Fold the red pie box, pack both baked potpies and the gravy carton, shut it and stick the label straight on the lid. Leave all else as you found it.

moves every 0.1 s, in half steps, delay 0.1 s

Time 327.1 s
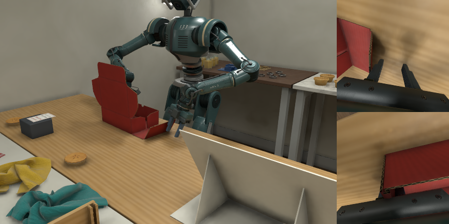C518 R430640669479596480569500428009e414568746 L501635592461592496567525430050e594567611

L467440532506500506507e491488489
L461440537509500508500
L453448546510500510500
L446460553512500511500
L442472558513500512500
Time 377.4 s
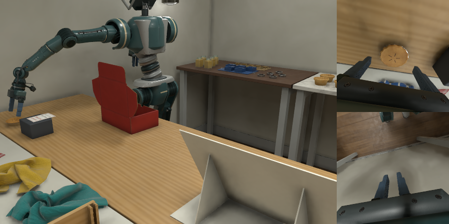C518 R434603847487598512431500427021e500551886 L294628641478595479569500428109e365533671

hold
L496516496
L492534491
L492544494
L495540494
L499532499
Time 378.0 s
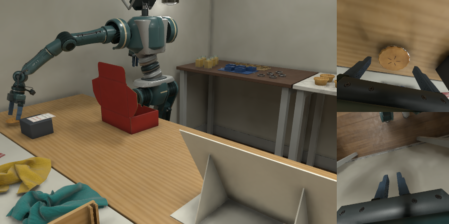C518 R434603847487598512431500427021e500551886 L293634640478595479569500428109e363539674

L501526499500500500496
L500514500
L500506500500500500496
L500500500500500500496
L500500500500500500496
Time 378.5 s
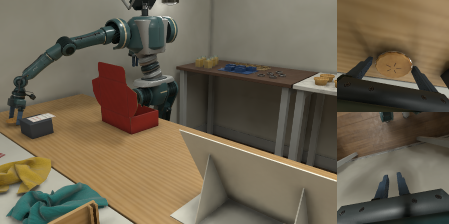C518 R434603847487598512431500427021e500551886 L293640640478595479569500428103e361544676

L500500500500500500496
L500500500500500500496
L500500500500500500496
L499500499500500500496
L500500500500500500496
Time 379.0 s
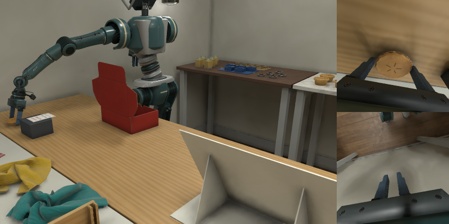C518 R434603847487598512431500427021e500551886 L293640640478595479569500428093e361544676

L500500500500500500496
L500500500500500500496
hold
L500500500500500500496
hold
hold
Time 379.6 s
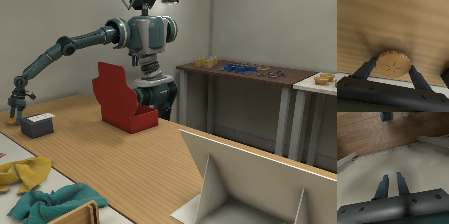C518 R434603847487598512431500427021e500551886 L293640639478595479569500428085e361545677

L500500500500500500496
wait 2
L501470504
L504440510
L516426529500508500500
L529432557500520500500
L536446579500528500500e551426460
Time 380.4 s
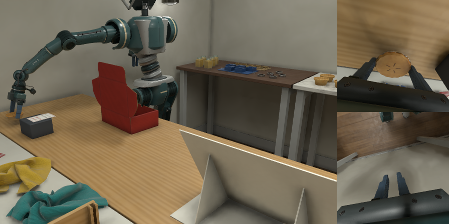C518 R434603847487598512431500427021e500551886 L294630642478595479568500426085e365534671

L540460589501530499500e542444472
L543470592501530499500
L544472593501530499500
L544472593501532499500
L544472593501532499500
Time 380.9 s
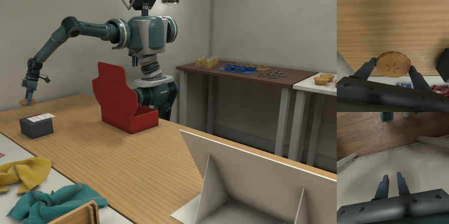C518 R434603847487598512431500427021e500551886 L305619665473595486546500411085e376517664

L544472593500530497500
L542472595500530497500
L543472592500530497500
L544470593501532499500
L543470592501532499500
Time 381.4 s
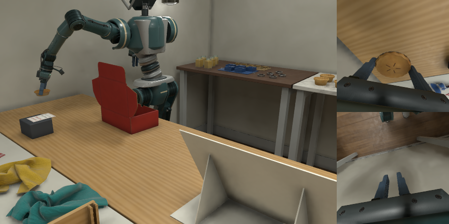C518 R434603847487598512431500427021e500551886 L316611690471596494519499402085e381510664

L543470592501530499500
L541470593501530499500
L543470592501530499500e496510501
L544472593500532497500e489518500
L544472593501530499500
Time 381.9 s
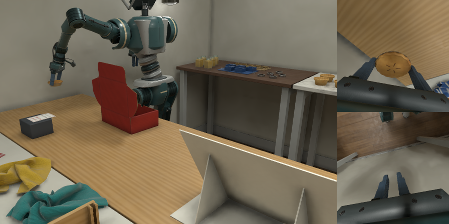C518 R434603847487598512431500427021e500551886 L328603714472596502491500400085e382508664

L543472592501528499500
L541472588501524499500
L534476577500514500500
L529480563500506500500
L516488537
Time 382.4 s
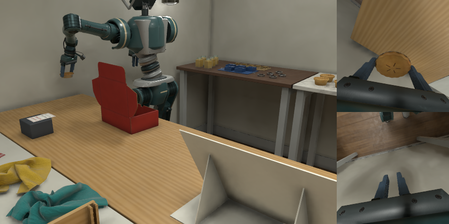C518 R434603847487598512431500427021e500551886 L339596737473596508469500405085e375516665

hold
L501500501
hold
L500500500 B499499501
B494496507
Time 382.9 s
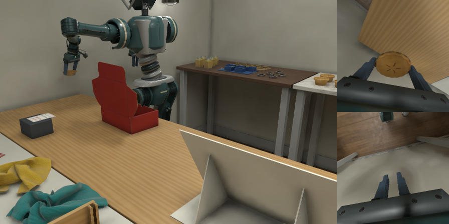C518 R434603847487598512431500427021e500551886 L341594742474596509468500405085e372519667

B484491519
B473484534
B463477547
B455472557
B449468564
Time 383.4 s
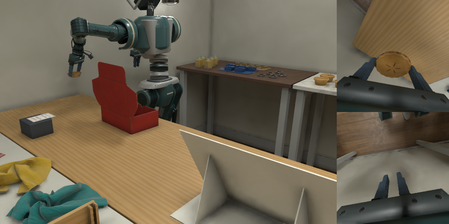C518 R438603841487599511438500421021e500551886 L355595728473596506477500403085e393519656

B445465569
B445464569
B447466567
B452469562
B458473555
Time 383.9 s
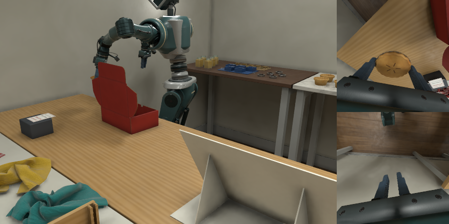C518 R453603827484598507459500409021e502551887 L400594697472596500501500400085e453519637

B466478544
B476485531
B487492517
B496499507
B501502508
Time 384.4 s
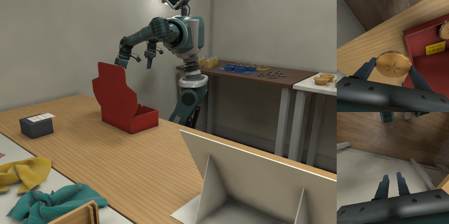C518 R462603822483598505473500404021e502551887 L428594685472596496516500401085e490519634

B501504517
B501506528
B500508538
B501509546
B501510554
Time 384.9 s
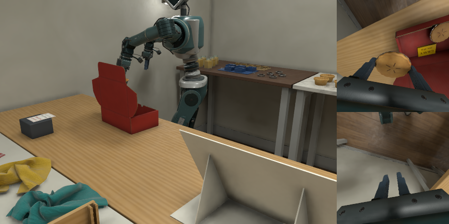C518 R456603814483598503480500402021e491551882 L433594676473596493523500403085e499519629

B501511561
B501513568
B501515573
B501515577
B501516581
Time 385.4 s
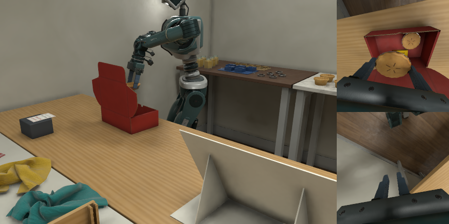C518 R444603789483598500503500400021e462551864 L453594649475596487545500411085e528519619

B502516583
B502516583
B501516583
B501516581
B501516578
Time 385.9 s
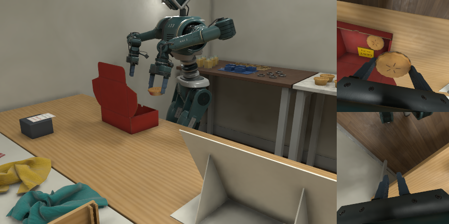C518 R437603754484599494533500406021e432551831 L487595623480596481570500428085e568519616

B502515575
B502514570
B501512564
B501511558
B501510550
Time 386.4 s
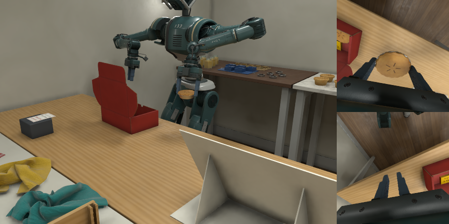C518 R440603722486599490557500418021e415551795 L523595609486596476586500449085e603519624

B501508541
B501506533
B501504523
B500503513
hold
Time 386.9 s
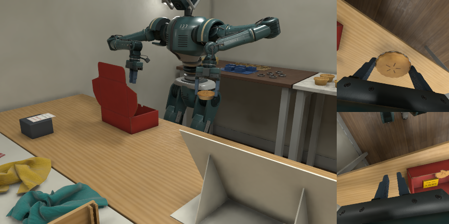C518 R445603705487598488568500427021e409551774 L544594606489596474593500462085e620519632

hold
hold
hold
hold
L475498512500504500500
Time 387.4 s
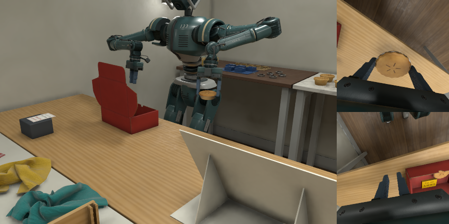C518 R445603705487598488569500427021e410551773 L545594606490596474593500463085e621519632

L446496526500506500500
L423496535500508500500
L412496538500510500500
L406496541500512500500
L405496542500512500500
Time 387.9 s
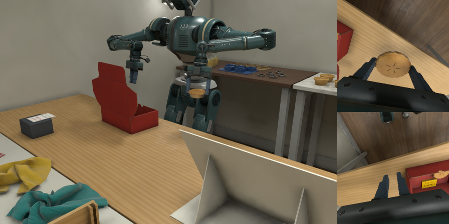C518 R445603705487598488569500427021e410551773 L531594612489596475590500457085e612535622

L404496544500512500500
L405496542500512500500e383572466
L406498544501512501500
L406500544501512501500
L405502545501512501500e385516488
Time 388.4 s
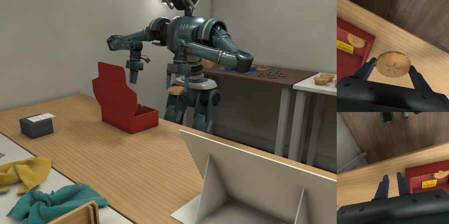C518 R445603705487598488569500427021e410551773 L506593623486596477585500448085e582558612

L405500542500512500500e389486486
L405498542500514500500e392474492
L406500544501514501500e400480501
L408508542501512501500e404496514
L409518541501512501500e409506524
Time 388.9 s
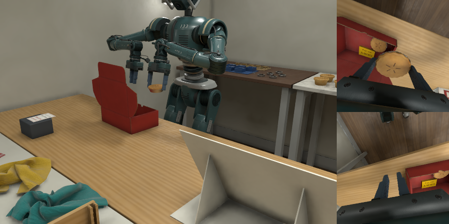C518 R445603705487598488569500427021e410551773 L481593635484596479579500438085e553557610

L409528541500512500500e414512529
L413536539500512500500e422512533
L416542539501512501500
L419546536501512501500
L426544535501510501500
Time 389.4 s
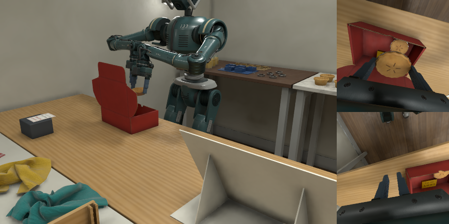C518 R445603705487598488569500427021e410551773 L457601645482597481572500430085e531560617

L433540530
L450538524
L465534517
L482520508
hold
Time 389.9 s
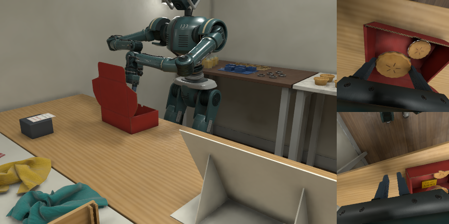C518 R445603705487598488569500427021e410551773 L442611653481597482569500427085e518564627

hold
hold
L500500500
L500504500
L503528503
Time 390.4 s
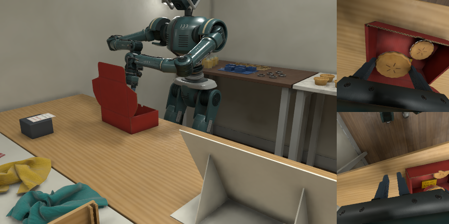C518 R445603705487598488569500427021e410551773 L441612653481597483569501427085e518564628

L506554508
L505576510
L503580508e505530515
L503578506e503528517
L502566504499502501500e502524516
